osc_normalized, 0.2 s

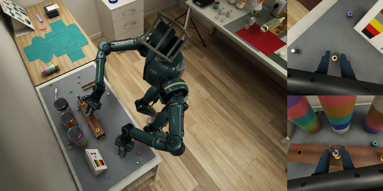R 585 53 97, 57 32 -76, 49 -87 1, 27. L 438 386 58, 36 35 -87, 70 -71 0, 26. Base. Camera 408 753 1287, -17 -51 -84, -95 32 -1

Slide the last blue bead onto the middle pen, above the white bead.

[0.000, 0.000, 0.000, 0.000, 0.000, 0.000, 0.52, 0.000, 0.000, 0.000, 0.000, 0.000, 0.000, 0.53, 0.000, 0.000, 0.000]
